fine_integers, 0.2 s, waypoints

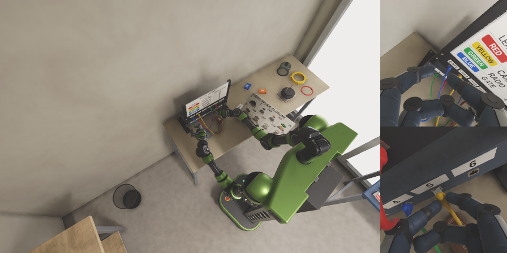R 723 -240 921, 66 -6 -75, -42 -86 -30, 0, tips 0 -11 146, 12 11 147, -12 -22 98. L 661 95 1151, 81 -21 -55, 14 -83 53, 0, tips 0 13 146, 12 -21 146, -12 22 97. Base. Camera 146 537 2552, 35 -27 -89, -68 -73 -5
72300,-23994,92122,-27128,7830,-10430,0,0,-1107,14596,1151,1123,14745,-1152,-2167,9763,66059,9451,115133,23778,5269,11731,0,0,1284,14566,1151,-2129,14638,-1151,2159,9721,0,0,0

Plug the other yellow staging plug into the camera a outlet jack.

72458,-23893,92077,-27015,9052,-10586,0,0,24,14187,1151,-698,13906,-1152,-2201,9676,66088,9432,115118,23781,5269,11730,0,0,1266,14563,1152,-2181,14617,-1152,2156,9696,1,7,2
